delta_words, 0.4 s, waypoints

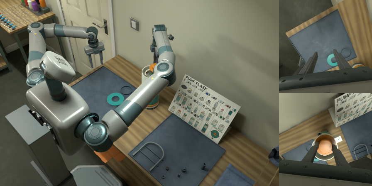R 125 1025 1194, 0 100 0, 21 0 -98, 56. L -295 1136 1330, 0 100 0, 88 0 48, 64. Base. Camera 1393, 1 73 68, 100 -1 0

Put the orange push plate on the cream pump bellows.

R left 23 down 15 near 6 close 8 L right 0 tipaway 0 B500500500
